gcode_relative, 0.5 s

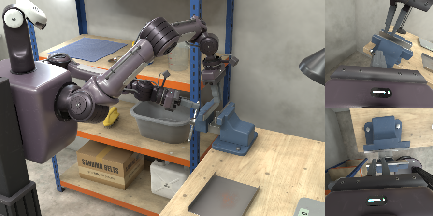R 507 -479 151, 0 -19 -98, -100 0 0, 14. L 499 -395 105, 34 -90 -28, -90 -39 17, 0. Camera -817 -977 830, 78 43 -45, 47 -88 -3

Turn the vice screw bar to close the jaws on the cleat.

T1 G91 G1 X0.6 Y1.2 Z0.3
T2 G91 G1 X32.7 Y-1.2 Z-73.4 A0.0 B0.0 C0.0 S0.5
